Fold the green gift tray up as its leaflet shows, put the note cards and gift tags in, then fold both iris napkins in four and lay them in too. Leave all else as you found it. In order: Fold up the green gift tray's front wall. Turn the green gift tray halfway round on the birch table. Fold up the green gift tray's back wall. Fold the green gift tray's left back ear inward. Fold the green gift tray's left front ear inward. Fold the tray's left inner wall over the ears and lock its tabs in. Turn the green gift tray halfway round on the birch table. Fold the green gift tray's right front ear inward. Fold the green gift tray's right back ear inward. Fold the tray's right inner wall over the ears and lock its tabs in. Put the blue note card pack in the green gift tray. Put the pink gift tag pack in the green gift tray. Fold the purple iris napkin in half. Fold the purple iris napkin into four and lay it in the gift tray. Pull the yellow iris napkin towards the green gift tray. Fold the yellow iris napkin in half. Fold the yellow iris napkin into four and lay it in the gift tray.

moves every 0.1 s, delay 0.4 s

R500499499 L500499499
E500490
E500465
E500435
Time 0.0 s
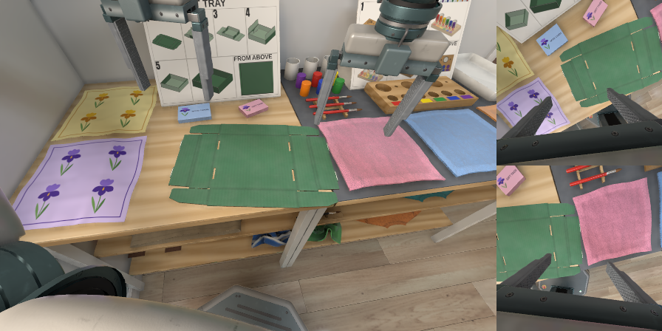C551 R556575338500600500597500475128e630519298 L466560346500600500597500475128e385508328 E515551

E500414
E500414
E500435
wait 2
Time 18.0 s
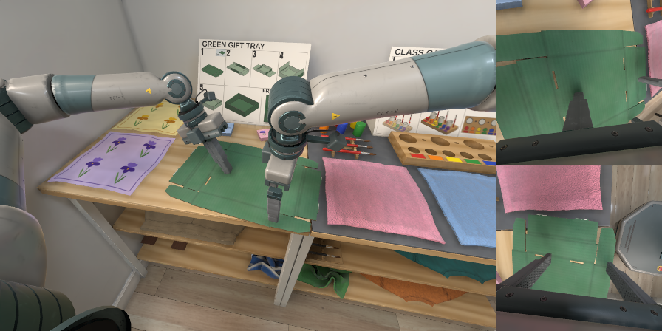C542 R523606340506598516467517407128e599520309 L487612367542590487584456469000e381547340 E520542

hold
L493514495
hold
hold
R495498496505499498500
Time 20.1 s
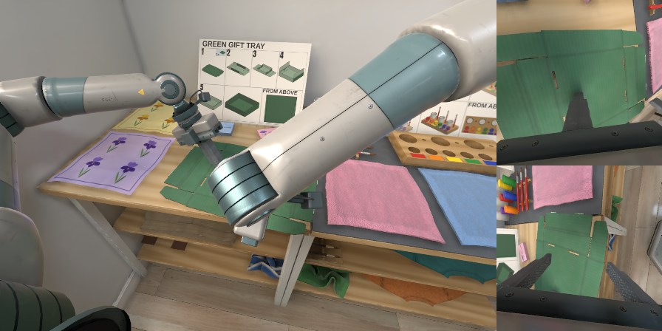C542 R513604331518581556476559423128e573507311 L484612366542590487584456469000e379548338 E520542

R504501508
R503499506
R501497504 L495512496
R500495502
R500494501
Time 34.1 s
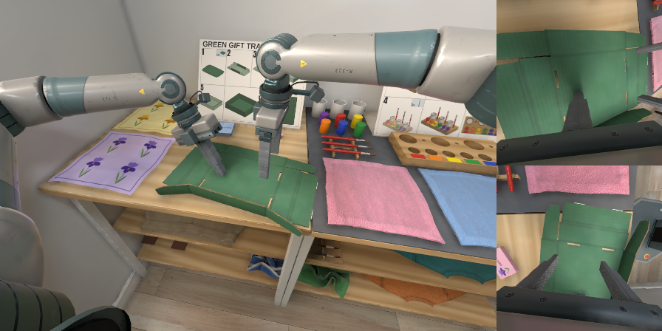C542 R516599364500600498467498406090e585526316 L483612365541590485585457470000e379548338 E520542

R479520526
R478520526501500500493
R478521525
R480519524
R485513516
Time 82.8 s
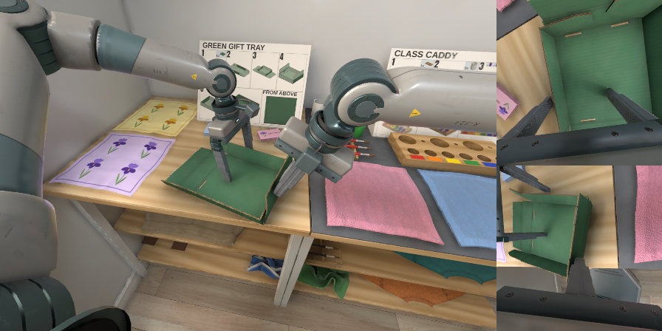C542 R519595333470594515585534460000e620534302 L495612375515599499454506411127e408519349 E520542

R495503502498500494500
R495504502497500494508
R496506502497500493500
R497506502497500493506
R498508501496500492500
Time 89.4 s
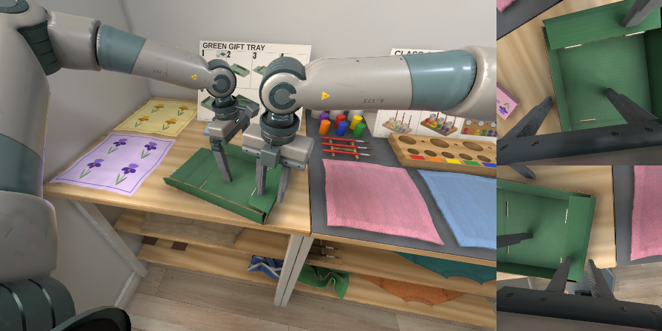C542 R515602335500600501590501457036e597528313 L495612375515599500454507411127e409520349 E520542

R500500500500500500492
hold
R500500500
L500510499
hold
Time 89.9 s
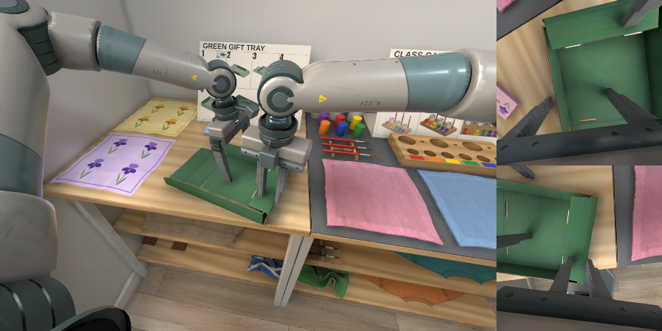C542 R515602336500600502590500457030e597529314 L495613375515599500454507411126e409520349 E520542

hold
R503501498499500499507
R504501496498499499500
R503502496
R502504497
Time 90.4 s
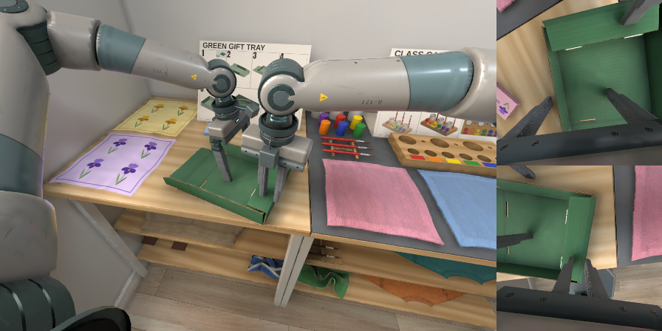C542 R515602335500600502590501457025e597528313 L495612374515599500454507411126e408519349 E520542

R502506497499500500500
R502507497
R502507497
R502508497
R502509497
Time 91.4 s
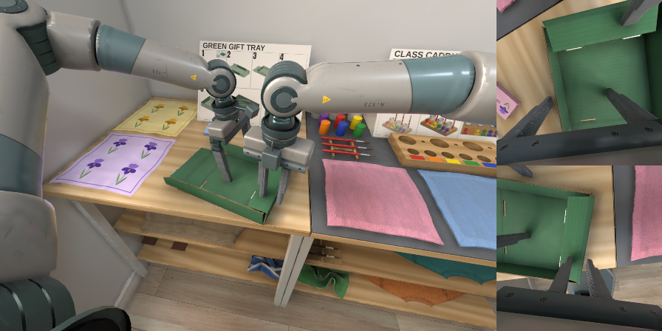C542 R516603335499600501590501457032e598529313 L495612375515599500454507411126e408520349 E520542

hold
hold
hold
hold
hold
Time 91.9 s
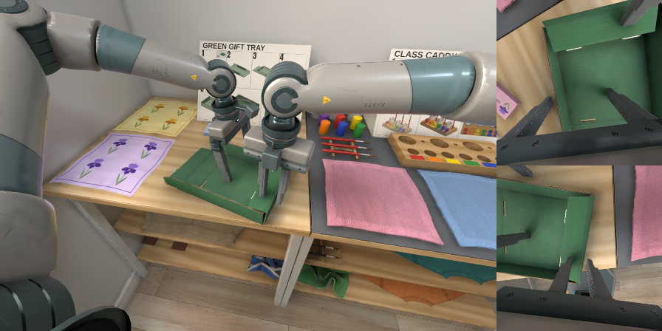C542 R516603335499600501590501457032e598530313 L495612375515599500454507411126e408520349 E520542

hold
hold
hold
hold
R503507496
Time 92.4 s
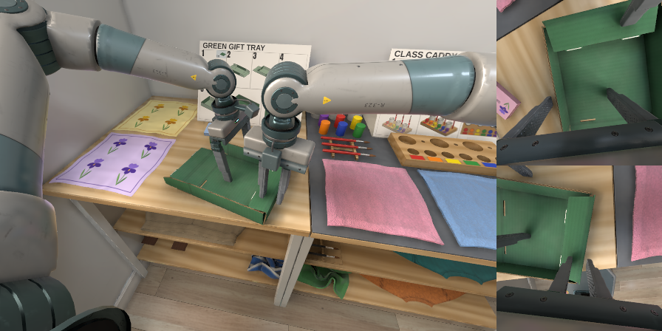C542 R516603335499600501590501457032e598530313 L495612375515599500454507411126e408520349 E520542

R505506496
R506505495
R507505495
R508505494
R509505494498500498507
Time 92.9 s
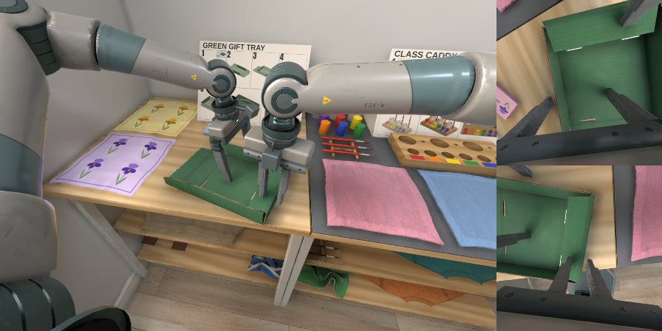C542 R516603335499600501590501457033e599530313 L495612375515599500454507411126e408519349 E520542

R509505494
R509506494
R509507494
R509507494
hold
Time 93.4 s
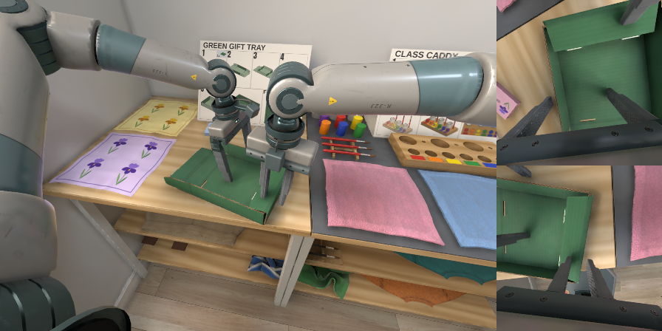C542 R517603334498600501590502457035e601530312 L495612374515599500454507411126e409519349 E520542

R508507495
hold
hold
hold
R506507496
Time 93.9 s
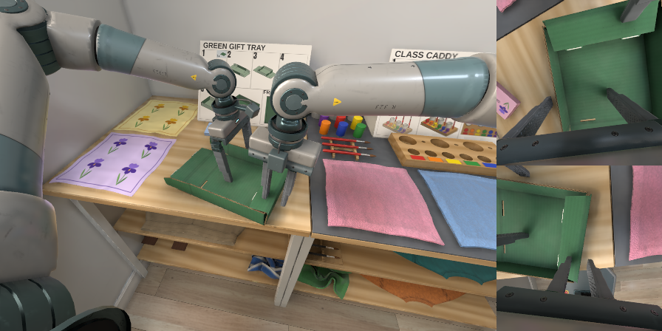C542 R518603334498600501590503457036e602530311 L496612374516599500455507411127e409519349 E520542

R505507497
R503506498
R502506498 L500508500
R501506499 L499493499
R501506499 L499477498
L498464496
L497462494502500499497
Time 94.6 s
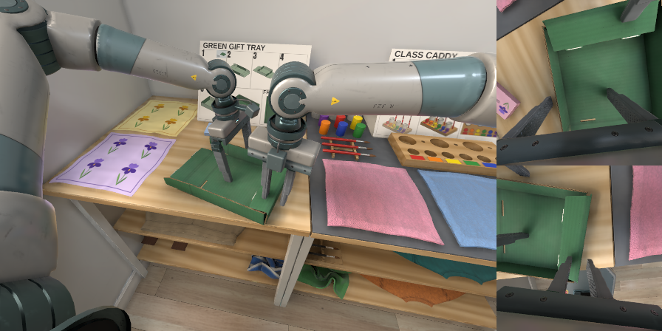C542 R518603334498600501590502457033e601530312 L495612374515599500455507411127e409519349 E520542

L496473491501500501500
L494485488501499503481
L490493482501498505500e499488494
L485498475501498506477e498488493
L480499468500498506500e492488490
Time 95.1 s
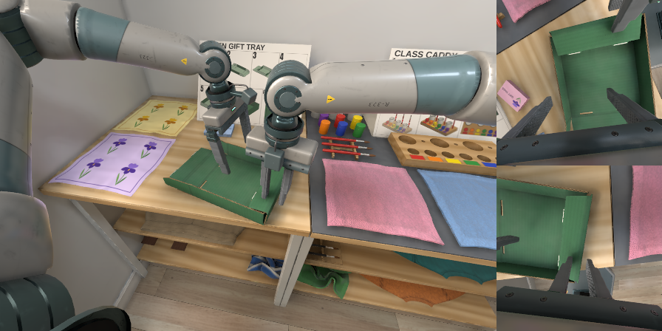C542 R517602334499600500590500457032e600529312 L494601373517599503455510411125e405516345 E520542

L478500463500498507481
L477500463500498506500
L478501464500498506483
L479502466500499504500
L481503467500500502484
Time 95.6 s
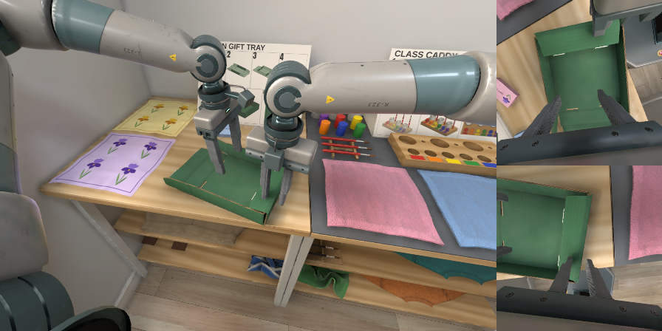C542 R517603334500600500590500457031e599529312 L487599361508600504457507410065e401509340 E520542

L481503468
L482504470
L488503479
Le497499497
hold
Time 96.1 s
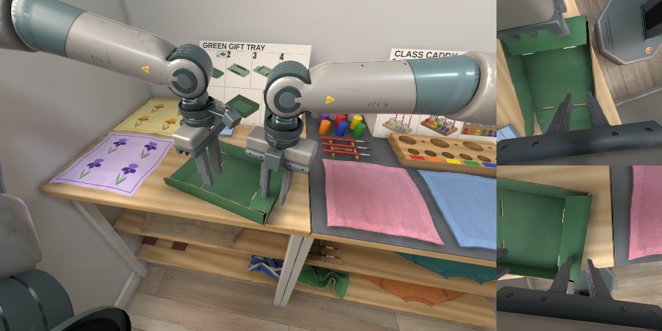C542 R517603334500600500590500457032e599529312 L478600347503600505458506410032e396508336 E520542

hold
hold
hold
hold
L501500499
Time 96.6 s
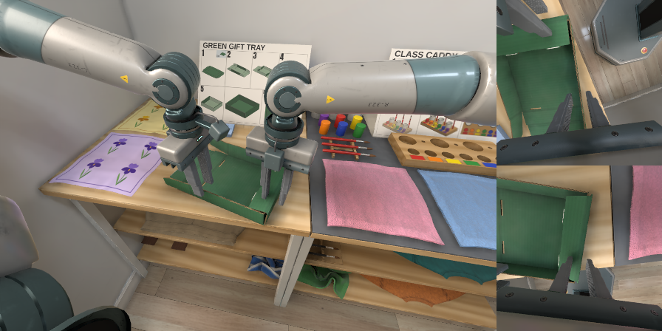C542 R517603334500600500590500457032e599529312 L474601341503600505458506410032e392508333 E520542

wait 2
L501504499
L501508500499500501500
L500513500
L500515500499500501500
L500517499499500501500
L500516500499500501500e503514510
L500515500499500501500e501517510
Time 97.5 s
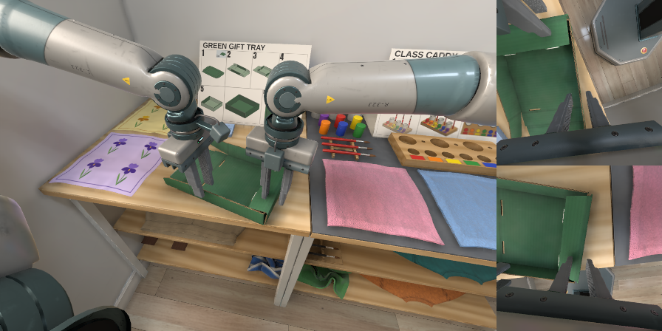C542 R517603334500600500590500457032e600529312 L474603341502600504458505410032e393509335 E520542

L500512500e500518509
L500508499499500500500
hold
hold
hold
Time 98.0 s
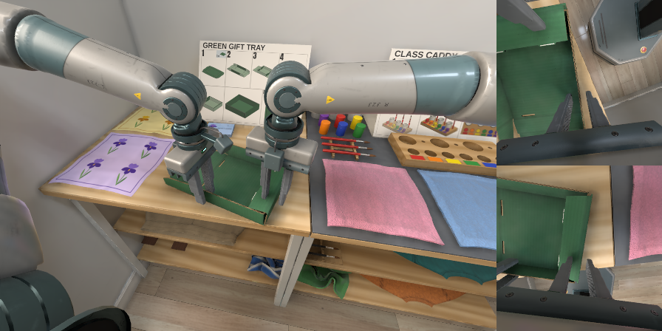C542 R517603334500600500590500457032e599529312 L474610341501600502458502410032e394515339 E520542

L501499500500500500468
hold
hold
hold
hold
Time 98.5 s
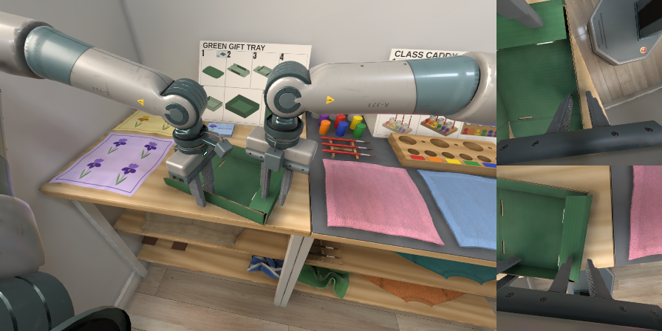C542 R517603334500600500590500457032e600529312 L474612341501600501458502409031e393517339 E520542

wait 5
R501504498
R501502499
R501500499
R501498499
R501497499
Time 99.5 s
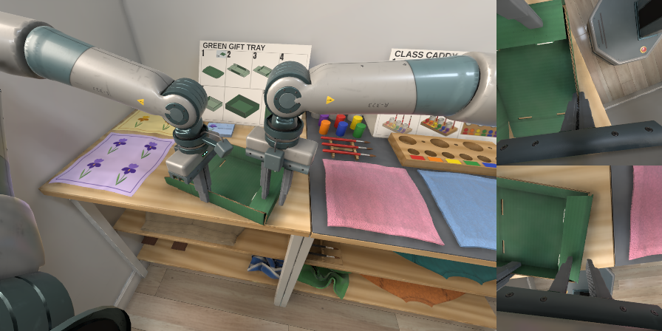C542 R517603334500600500590500457032e599530312 L474612341501600501457502410002e393517339 E520542

R501496499
R501495499
R500494499
R500494499
R500494499
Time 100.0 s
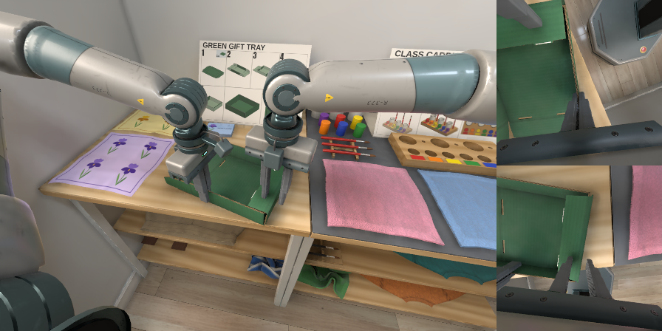C542 R517602334500600499590500457032e599529312 L474612341501600501457502410002e393517339 E520542

R500494499
R499494499
hold
R500497499
hold
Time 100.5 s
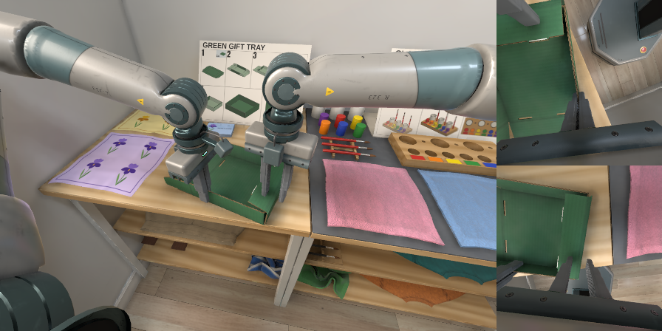C542 R517599334500600499590499457032e599527312 L474612341501600501457502410002e393517339 E520542

hold
hold
hold
hold
R501500498
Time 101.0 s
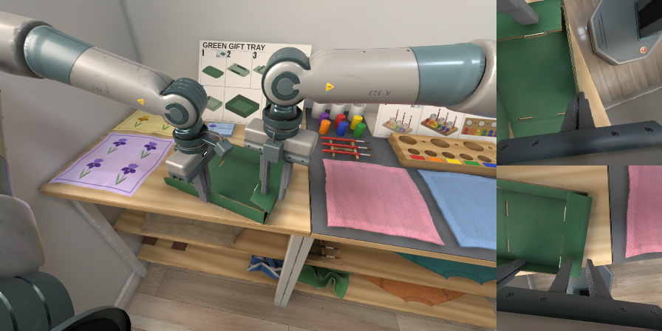C542 R517598334501600499590499457032e598527312 L474612341501600501457502410002e393517339 E520542

hold
hold
R501500498
hold
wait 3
R500502499
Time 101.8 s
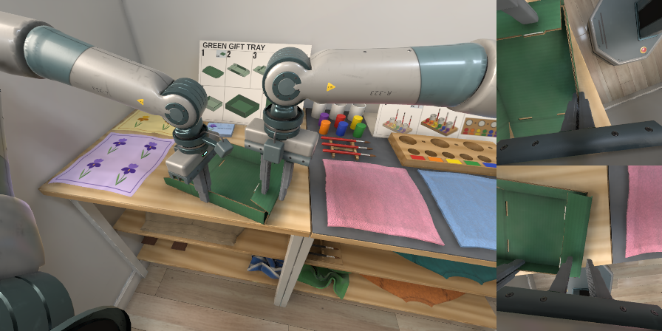C542 R517598334500600499590499457032e599527311 L474612341501600501457502410002e393517339 E520542

R499503499
R499504500
R499503500
R499503500
R499503500
R499504500
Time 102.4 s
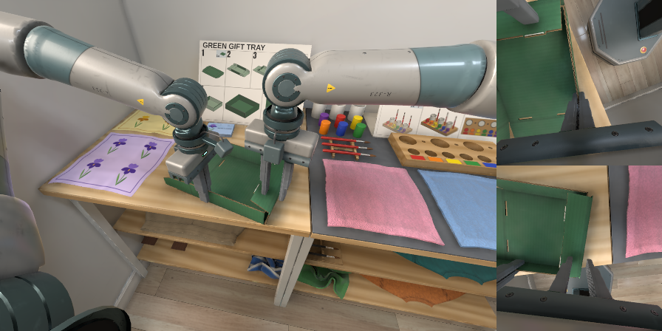C542 R517599334500600499590499457032e598527312 L474612341501600501457502410002e393517339 E520542

R499504500
R499504499
R499504499
R499504499
R499504499
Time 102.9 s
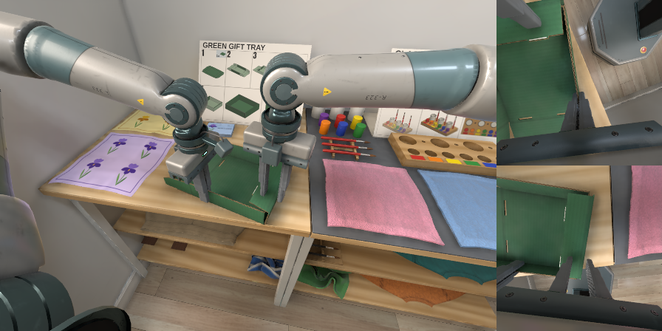C542 R516600334500600499590499457032e598528312 L474612341501600501457502410002e393517339 E520542

R500505499
R501506499
R501506498
R501506498
R502506498
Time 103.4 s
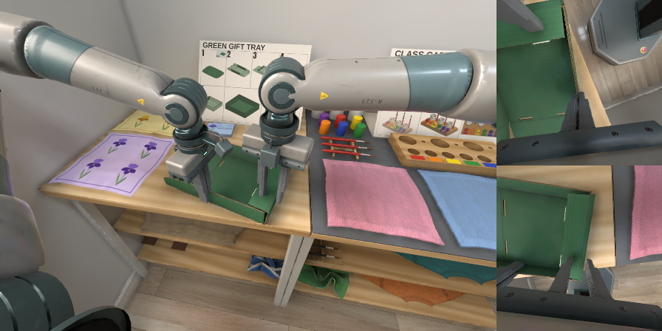C542 R516602334500600499590499457032e597529313 L474612341501600501457502410002e393517339 E520542

R502507498
R502508498
R503509497
R503509497
R503508497
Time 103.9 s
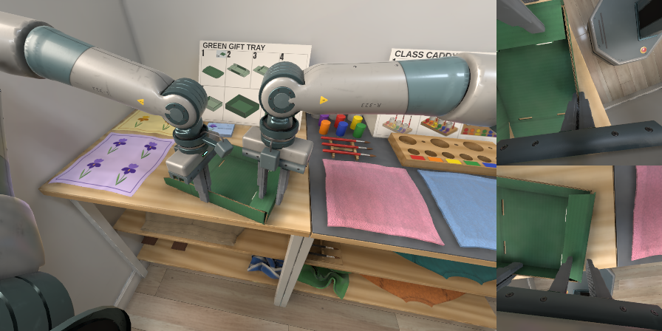C542 R516603334500600500590500457032e598530313 L474612341501600501457502410002e393517339 E520542

hold
hold
hold
R502503498
R502503498499500499495
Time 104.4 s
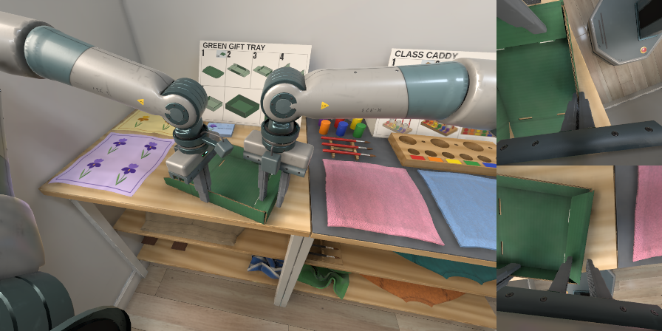C542 R516606334500600500590500457032e598532313 L474612341501600501457502410002e394517339 E520542

hold
R502503498e497500501
R502504498e497500501
R501504498500500499494
R501504499
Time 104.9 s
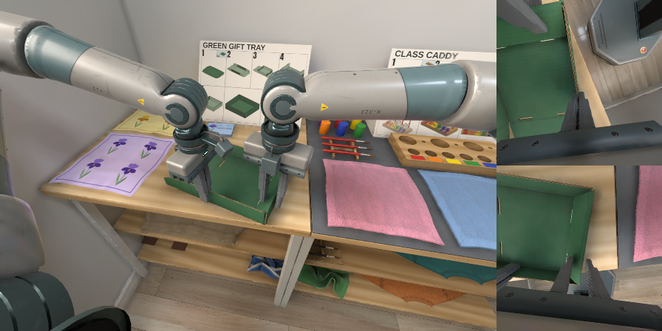C542 R516606334500600500590500457029e598532313 L474612341501600501457502410002e394517339 E520542

hold
R502504498
R502504498499500499495
hold
R503503498
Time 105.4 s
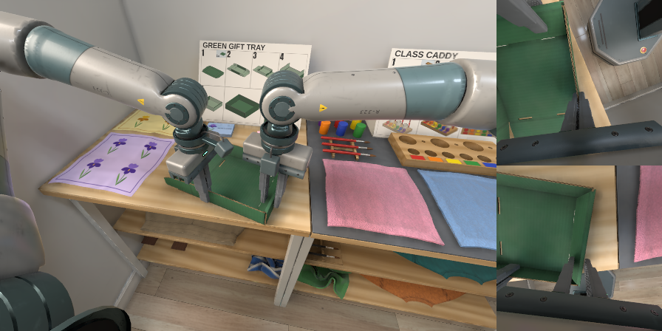C542 R516606334500600500590500457023e598531313 L474612341501600501457502410002e394517339 E520542

R503504498
R504504498
hold
R504503498
hold
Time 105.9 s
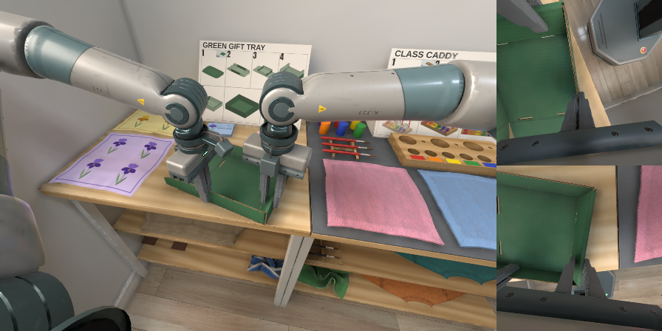C542 R516607334500600500590500457019e598531313 L474612341501600501457502410002e393517339 E520542

R504504498500500499495
hold
hold
hold
R504504497499500498496
hold
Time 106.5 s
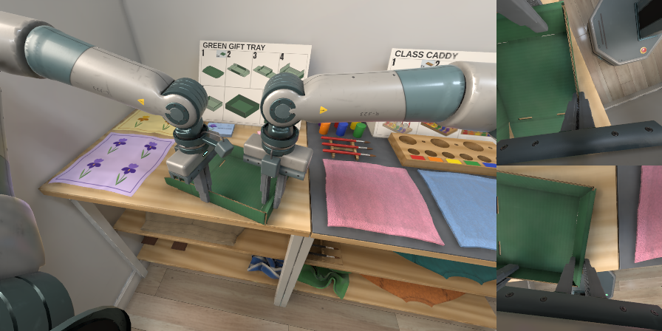C542 R516607334500600500590500457018e598532313 L475612341501600501457502410002e394517339 E520542

hold
hold
R505505497499500498490
hold
hold
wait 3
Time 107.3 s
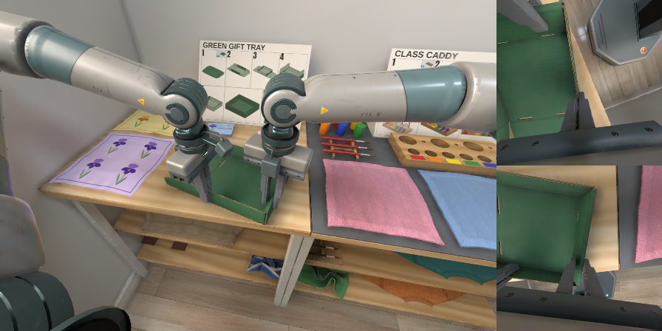C542 R516607334499600500590501457017e599532313 L475612341501600501457502410002e394517339 E520542

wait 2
R504504497499500498510
R504503498499500498503
R502502499
R501499499
R501500499
R501501499
R501503499
R501504499500500499506
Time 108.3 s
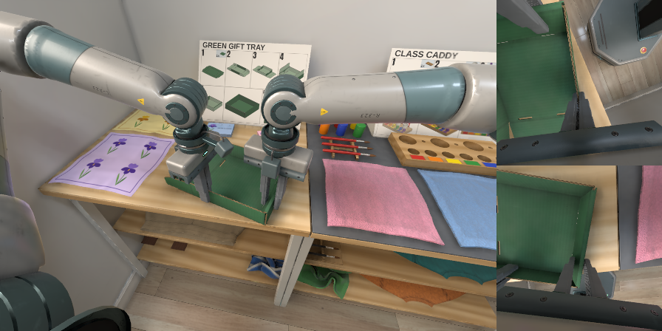C542 R516608334499600500590500457021e598532313 L475612341501600501457502410002e393517339 E520542

R501505499
R501505499
R500505499
R500505499
R500505499
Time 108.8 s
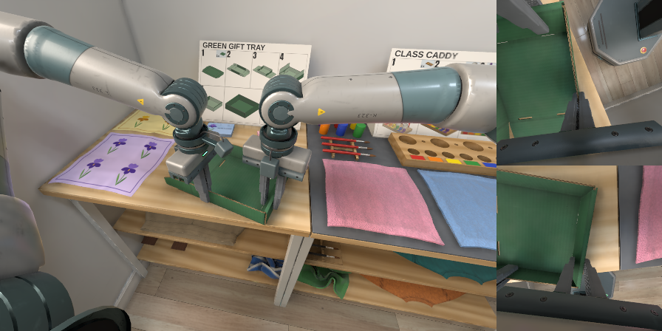C542 R516609334500600500590500457027e597533314 L474612341501600501457502410002e393517339 E520542

R501505499
R501505499
R501504499
R501503499
R501503499
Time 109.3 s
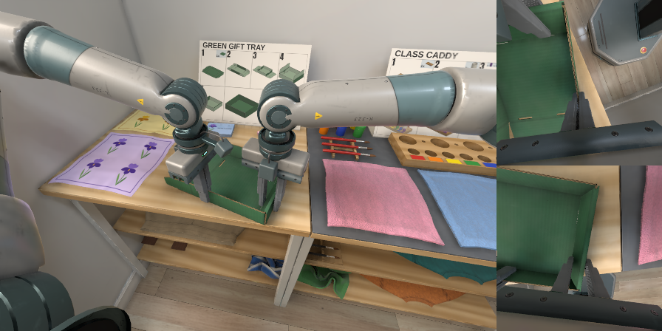C542 R515610334500600500591499457027e597534314 L474612341501600501457502410002e393517339 E520542

hold
hold
hold
R503500498
R503500498500500500495
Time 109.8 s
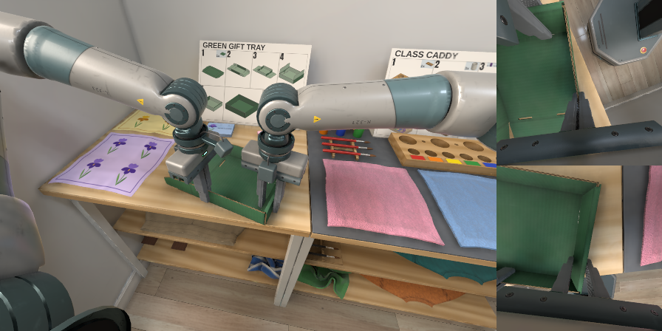C542 R515612335500600500591500457028e597535314 L474612341501600501457502410002e393517339 E520542

R503499498
R504499498
R504499497
R505499497499500498492
hold
R505499497
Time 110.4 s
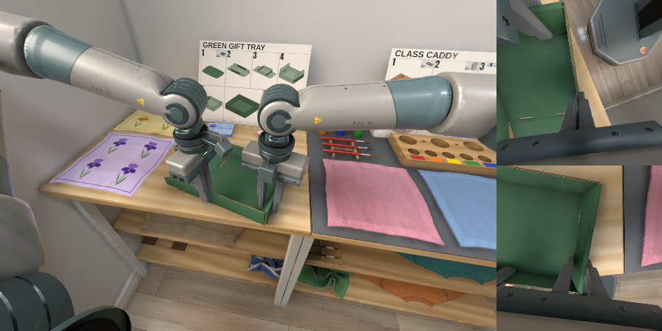C542 R515612334499600500591501458026e597535314 L475612340501600501457502410002e393517339 E520542

hold
R506499497499500498490
hold
R506500497499500498500
hold
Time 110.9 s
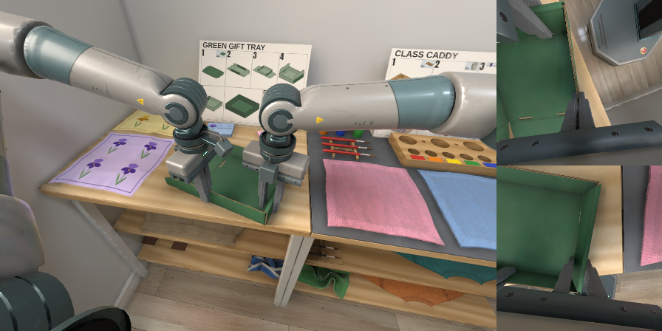C542 R515612334499600500590501457023e598535314 L475612340502600501457502410002e393517339 E520542

R506500497499500498492
hold
R506500497499500497490
hold
R505500498499500497491
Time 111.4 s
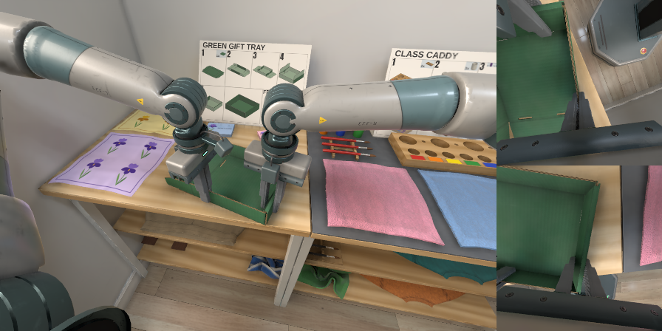C542 R516612334498600500590502457020e599535313 L475612340502600501457502410002e393517339 E520542

R504500498499500498492
R504500498499500498493
R504500498499500498493
R504500498499500498493
hold
